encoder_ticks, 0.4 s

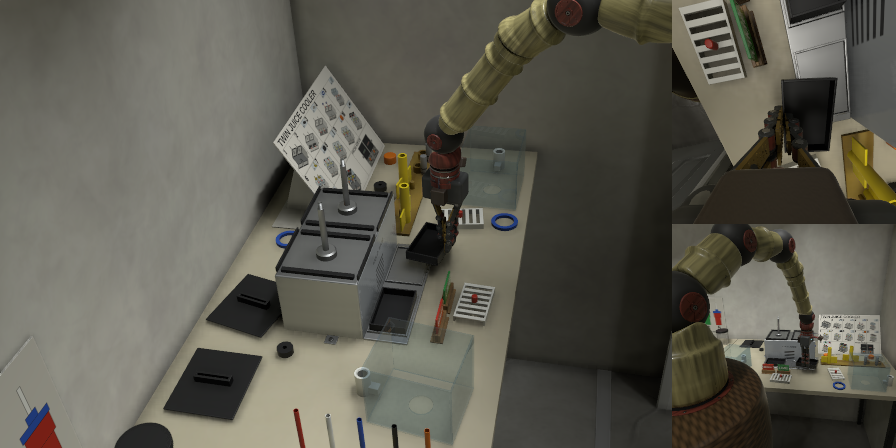R joints -18 56 22 68 0 35 -99, 675 209 68, -1 0 -100, 89 46 -1, 2. Torso joints 427. Base. Camera -421 1152 1164, 70 -42 -58, -57 -82 -10
1838,2685,2296,2820,2044,2444,927,2,427,0,0,2048

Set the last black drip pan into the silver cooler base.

1803,2747,2268,2747,2051,2478,836,0,427,0,0,2048
